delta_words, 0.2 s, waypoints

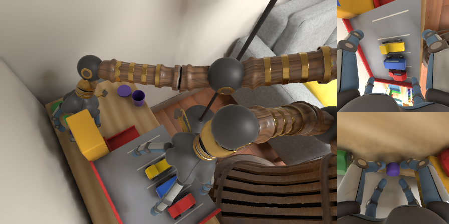R -273 812 301, -33 85 -41, 17 -38 -91, 64, tips 0 -42 179, 41 0 179, 0 41 179, -41 0 179. L 74 613 113, -29 95 -11, 37 22 90, 195, tips 0 110 179, 110 0 179, 0 -110 179, -110 0 179. Camera 1569, 10 89 44, 99 -11 0

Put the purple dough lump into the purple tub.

R down 4 away 1 tipaway 0 open 1t500500499i500500500m500500500r500500500 L right 0
